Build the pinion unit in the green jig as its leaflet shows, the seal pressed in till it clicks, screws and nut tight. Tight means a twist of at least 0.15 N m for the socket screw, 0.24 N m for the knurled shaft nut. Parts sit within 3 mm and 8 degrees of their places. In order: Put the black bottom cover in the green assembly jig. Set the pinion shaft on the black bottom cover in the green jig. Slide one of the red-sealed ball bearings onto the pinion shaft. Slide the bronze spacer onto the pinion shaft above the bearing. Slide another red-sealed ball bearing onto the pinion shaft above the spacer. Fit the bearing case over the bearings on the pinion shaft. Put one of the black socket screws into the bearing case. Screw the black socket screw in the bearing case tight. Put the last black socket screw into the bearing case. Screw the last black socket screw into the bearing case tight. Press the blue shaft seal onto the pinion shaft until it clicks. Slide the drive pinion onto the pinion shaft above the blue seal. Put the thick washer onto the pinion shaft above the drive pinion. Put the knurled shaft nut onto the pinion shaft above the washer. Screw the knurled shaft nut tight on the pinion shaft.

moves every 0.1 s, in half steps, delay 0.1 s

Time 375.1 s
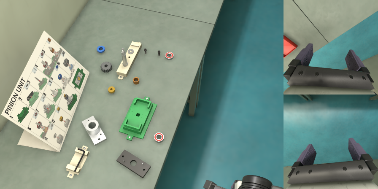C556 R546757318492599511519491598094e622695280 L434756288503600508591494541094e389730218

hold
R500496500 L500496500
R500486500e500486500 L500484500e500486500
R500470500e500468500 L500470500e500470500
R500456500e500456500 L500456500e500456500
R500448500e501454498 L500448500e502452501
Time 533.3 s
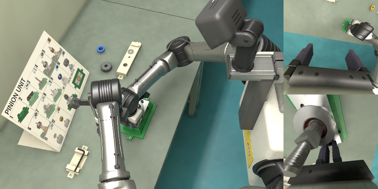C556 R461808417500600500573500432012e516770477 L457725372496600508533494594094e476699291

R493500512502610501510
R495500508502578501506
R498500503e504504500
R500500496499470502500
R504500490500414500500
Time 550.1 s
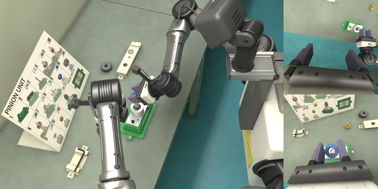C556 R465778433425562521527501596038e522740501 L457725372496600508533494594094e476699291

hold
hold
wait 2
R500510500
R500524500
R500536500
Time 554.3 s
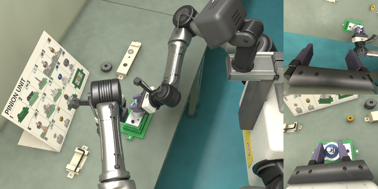C556 R465795433425563521527500596038e523747499 L457725372496600508533494594094e476699291

hold
hold
hold
hold
R500486500500502500500
R500468500
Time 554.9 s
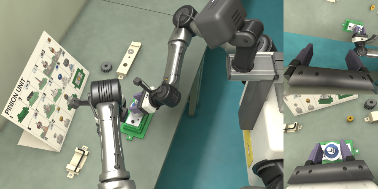C556 R465794433425563521527500596050e523746499 L457725372496600508533494594094e476699291

R498446503500504500500
R494434510500506500522
R487442525500508500500
R475462543498508499500
R464494567498508499500
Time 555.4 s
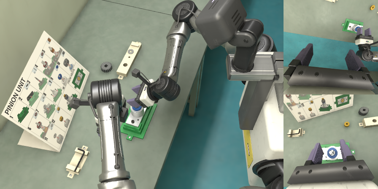C556 R464781436426563524531500595060e524740502 L457725372496600508533494594094e476699291

R454518584500508500500
R450534594501510498500
R446538596501510498500
R446540596500508500500
R446540596500508500500
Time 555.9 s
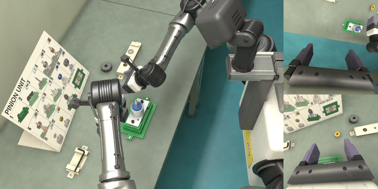C556 R451787458429564530539500592072e532737508 L457725372496600508533494594094e476699291

R448540597500508500500
R448540597498508499500e502498501
R448540597498510499500e490496496
R446540596500510500500e486506491
R446540593500508500500e480510487
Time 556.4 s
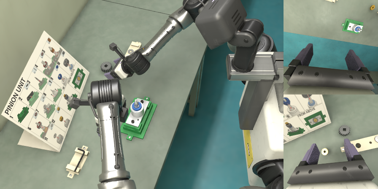C556 R437797484432565535546500589072e531737508 L457725372496600508533494594094e476699291

R451540589500508500500e479514484
R460538574500508500500
R469536556500506500500
R481530530
R491520514500502500500
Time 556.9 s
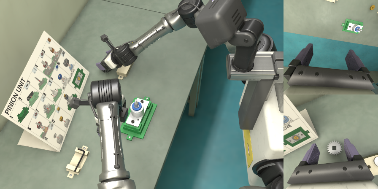C556 R426807503435565539552500585072e526740504 L457725372496600508533494594094e476699291

R498510503
hold
hold
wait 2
R499510497
R501522498
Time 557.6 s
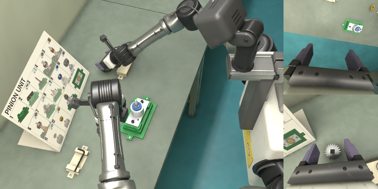C556 R426809504435565540552500585072e526742503 L457725372496600508533494594094e476699291

R501534498
R502540501
R500532500
R500520500
R500510500
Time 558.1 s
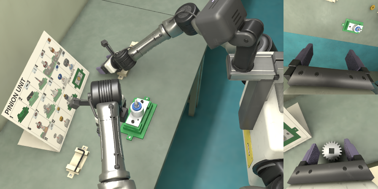C556 R426817504435565540552500585072e524746501 L457725372496600508533494594094e476699291

hold
hold
R500498500500498500460
R500498500500498500460
R500500500500500500460
hold
